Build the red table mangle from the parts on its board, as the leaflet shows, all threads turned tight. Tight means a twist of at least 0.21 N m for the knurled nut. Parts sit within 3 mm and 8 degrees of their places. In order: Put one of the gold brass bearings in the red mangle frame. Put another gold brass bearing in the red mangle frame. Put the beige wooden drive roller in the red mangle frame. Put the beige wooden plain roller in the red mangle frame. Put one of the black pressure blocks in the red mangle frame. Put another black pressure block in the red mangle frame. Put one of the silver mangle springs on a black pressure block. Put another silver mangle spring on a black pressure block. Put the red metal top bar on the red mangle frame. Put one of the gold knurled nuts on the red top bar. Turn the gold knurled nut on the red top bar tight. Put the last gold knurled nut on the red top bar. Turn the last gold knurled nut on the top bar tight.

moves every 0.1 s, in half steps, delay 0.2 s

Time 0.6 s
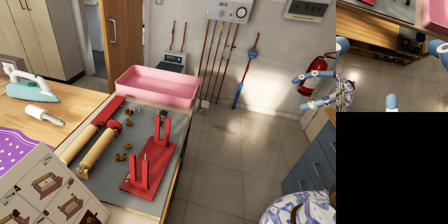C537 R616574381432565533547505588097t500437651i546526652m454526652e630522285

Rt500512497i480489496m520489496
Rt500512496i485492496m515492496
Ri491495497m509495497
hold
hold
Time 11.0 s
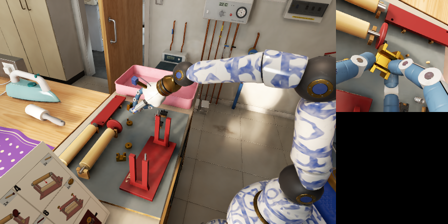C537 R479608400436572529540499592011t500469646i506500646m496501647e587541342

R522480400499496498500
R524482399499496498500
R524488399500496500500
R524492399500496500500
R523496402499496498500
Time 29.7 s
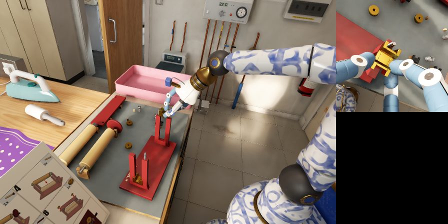C537 R509606396446583515526499596012t500469646i505502647m495501647e608538339

R500506500
R500510500
R500512500
R500508500
hold
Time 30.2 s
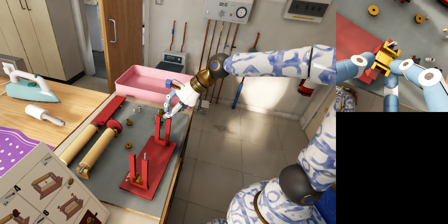C537 R509608396445582516526499596012t500469646i505502647m495501647e608538339

hold
Rt500488500i504504500m496504500
hold
Rt500487500i504504500m495504500
hold
Rt500500501
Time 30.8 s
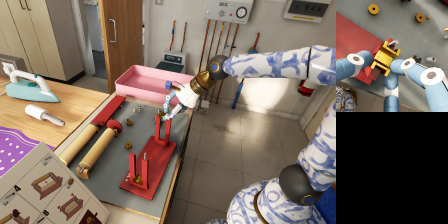C537 R509609396445582516526499596020t500462646i508503646m493503647e607538339

hold
Rt500503501
hold
hold
hold
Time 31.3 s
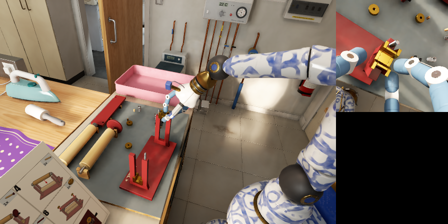C537 R509609396445582516526499596027t500458647i510506647m490506647e607538339

R500486500502504499500
R500472500503510501500
R502470499505520502500
R502476499507528502500
R502482499509532501500
R502486499508534499500
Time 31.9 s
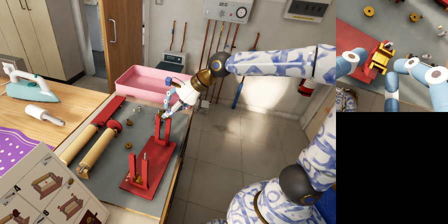C537 R509605396446581522534497594027t500459647i510506647m490506647e610538339

R502490499508536499500
R505494502510538498500
R507498502510536498500
R510502503510536498500
R510504503512534498500
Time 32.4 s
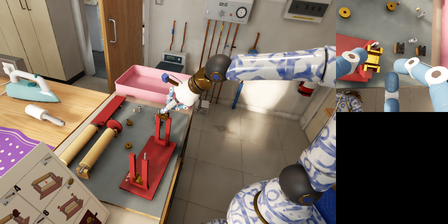C537 R510601396457579544562490578027t500459647i510506647m490506647e611538337

R510504503512532498500
R507504502509526501500
R505504502507518502500
R504502500504510500500
R502500499
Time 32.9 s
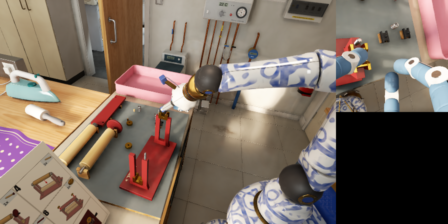C537 R513602398473574561581483556027t500459647i510506647m490506647e606538336

hold
hold
R499508498
R499518496
R497522499
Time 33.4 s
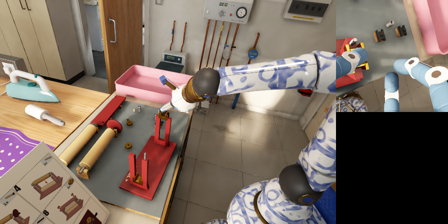C537 R514602398476573564584483552027t500459647i510506647m490506647e605538336

R498522501
R498524501t500497500
R497528503t500493501
R497530503t500488502
R499532503t500482503
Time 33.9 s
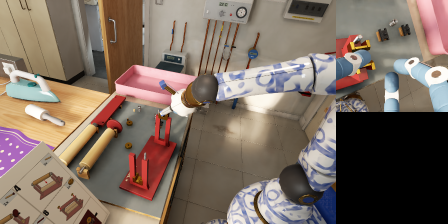C537 R513607397475573564584483552023t500464645i510506647m490506647e604538336

R497528503t500477504
Rt500473504
R496516501t500471503
Rt500470502
hold
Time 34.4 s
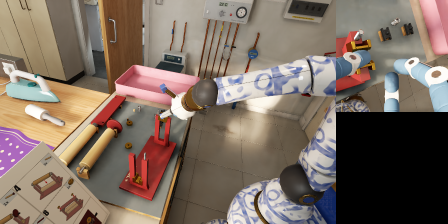C537 R514610397474573563584485552025t500462646i510506647m490506647e604538336

Rt500477500
Rt500481499
R494526500t500487498
R494542500t500492498
R496558500t500496499
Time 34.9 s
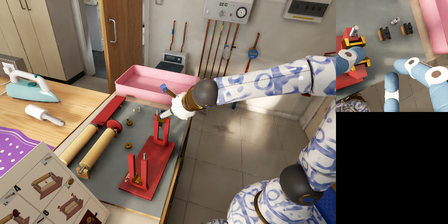C537 R514610398474573563584485552029t500456647i510506647m490506647e604538336

R497566499t500499502
R500568500t500499503
R503568501
R503566503
R503558503e458508490
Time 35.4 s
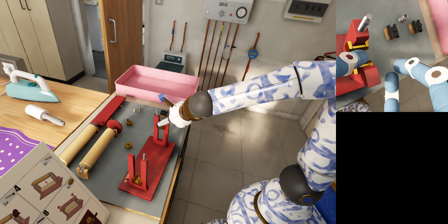C537 R512620397474573563584486552025t500461644i510506647m490506647e599538337

R503554503501500491500t500495502e453508471
R503550503e449512455
R503550503e447514449
R501544504e449516451
R501538504e456516461
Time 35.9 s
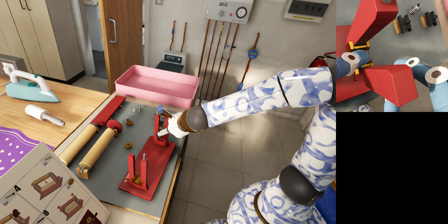C537 R513632397474573563584485552025t500461644i510506647m490506647e591540333

R501530504e466514472
hold
hold
R503502503t500506503i510506500m490506500
R503482501t500504504i520511500m480512500e507498495
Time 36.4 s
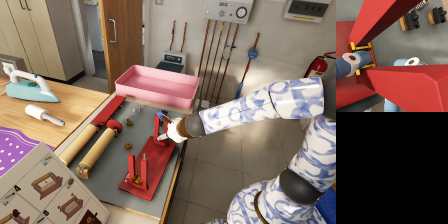C537 R512637397474573563584486552024t500463644i510506647m490506647e585542326

R503458501t500499503i523513500m477514500
R503434501t500497502
R500420500t500495500
R497410499t500497499
R498408501i502501500
